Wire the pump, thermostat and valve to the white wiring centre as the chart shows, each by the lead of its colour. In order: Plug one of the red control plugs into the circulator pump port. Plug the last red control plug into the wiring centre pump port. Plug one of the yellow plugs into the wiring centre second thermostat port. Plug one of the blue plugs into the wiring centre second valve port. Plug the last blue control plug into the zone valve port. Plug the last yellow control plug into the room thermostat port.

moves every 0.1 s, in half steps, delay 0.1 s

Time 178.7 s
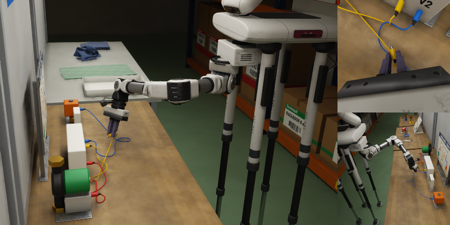C522 R436696669477593472423500564014e509623621

R454498572500542500500
R454500572500540500500
R456500571500540500500
R456500571500540500500e463508536
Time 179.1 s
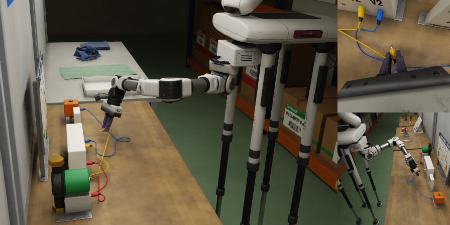C522 R427696683471594480444500583014e500624628

R450502570500540502500e462508540
R446508569502538502500e462510542
R440518558502530502500
R438522544500520500500
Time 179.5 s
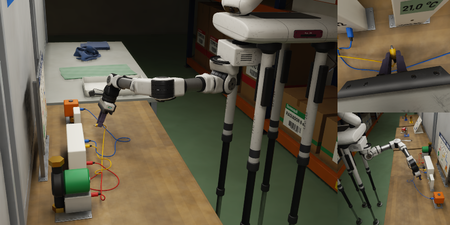C522 R417697697466593489468499595014e493627637

R446524529500510500500
R458520517
R477514506
hold
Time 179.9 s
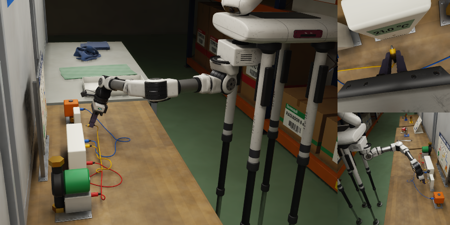C522 R407701702466594491475500597014e488631643

hold
hold
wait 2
R493498505
R483498509
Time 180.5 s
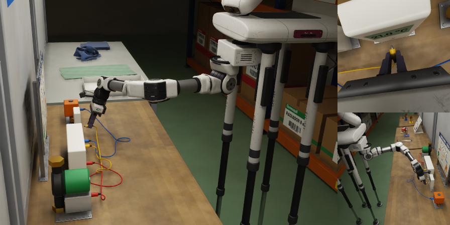C522 R406702702465593491474499597014e488631644

R481500507500502500500
R484502500
R486500498
R488500498
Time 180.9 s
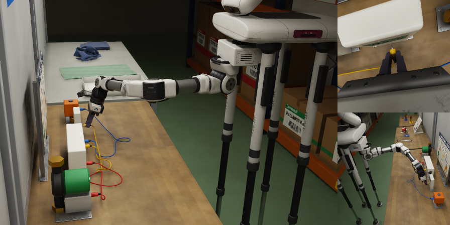C522 R403702703465593492475500597014e486632646

R488500498e497496507
R483498497e497494507
R479498495
R477500495
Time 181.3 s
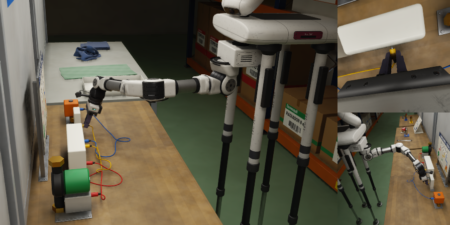C522 R401702703466594492475500597014e486631647

R479500495
hold
hold
R492500499
R498498500
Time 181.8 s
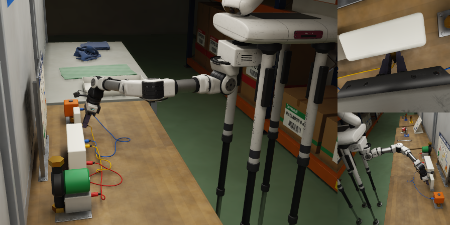C522 R400702702467594491475500597014e485632648

R500498502
R502498502
R502498502
hold
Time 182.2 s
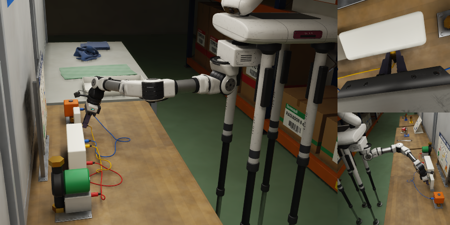C522 R400702702465593492475500597014e486632647

hold
R500498502500500500518
R500498500
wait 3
R500500500
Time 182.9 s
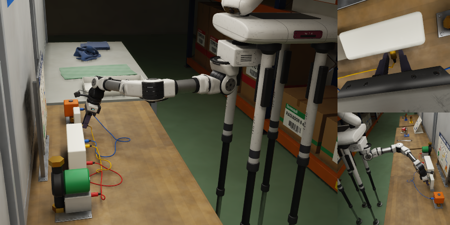C522 R400701703465593492475499597032e486632647

hold
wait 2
R508486501e499484494
R519470503
R530454508
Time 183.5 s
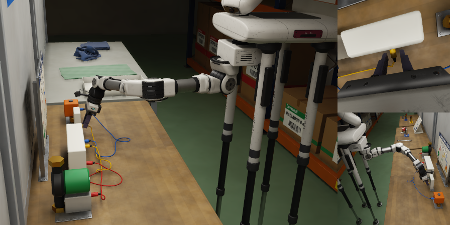C522 R401698703465593491475500597032e486629646

R542450512
R557440514e517462477
R569436518e522452474
R576434519
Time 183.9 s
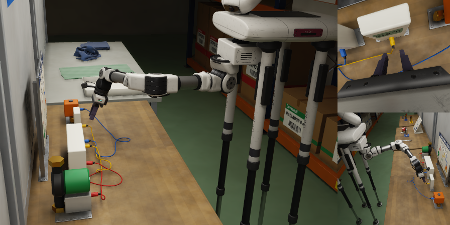C522 R412687705465593492475499597032e490622641

R576436521
R574442519
R567448516e518462487
R550458512
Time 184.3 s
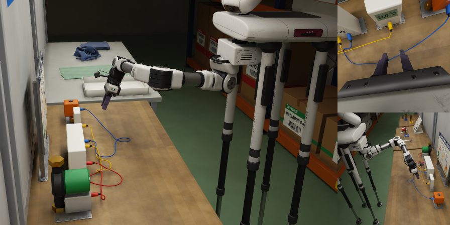C522 R427675709465593492475499597032e494614637

R534472509
R517488505
hold
hold
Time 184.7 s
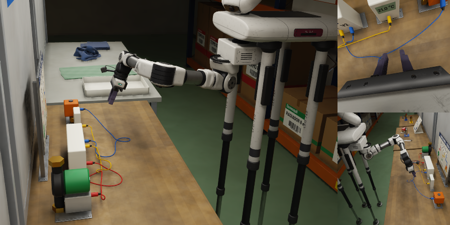C522 R431671710465593492475499597032e495611637

R500500500
hold
hold
hold
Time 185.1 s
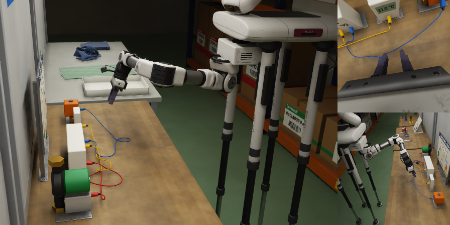C522 R431671710465593492475499597032e495611637

hold
hold
hold
hold
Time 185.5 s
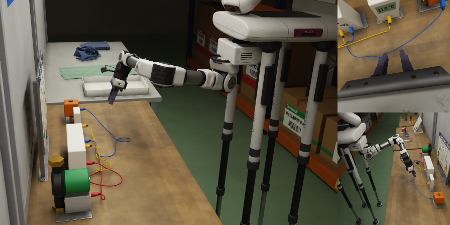C522 R431671710465593492475499597032e495611637

done
